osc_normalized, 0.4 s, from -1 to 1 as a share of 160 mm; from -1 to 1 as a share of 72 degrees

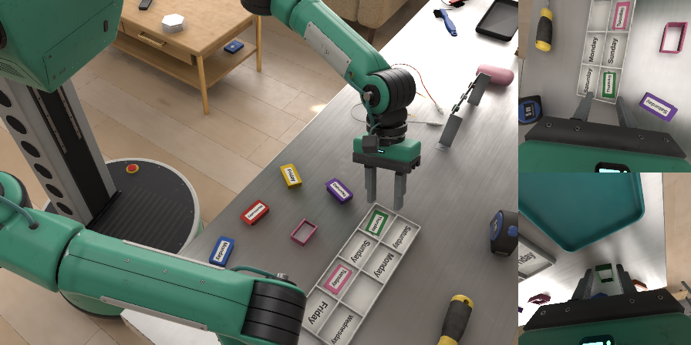R 701 -361 17, -35 21 -91, -52 -85 0, 44. L 845 -43 43, 26 -36 -90, -92 19 -34, 44. Camera 858 -608 727, -29 58 -76, 90 43 -1

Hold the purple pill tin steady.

[-0.009, 0.030, 0.121, -0.005, -0.010, 0.007, 0.20, -0.122, 0.003, 0.041, 0.058, 0.062, 0.250, 0.20]
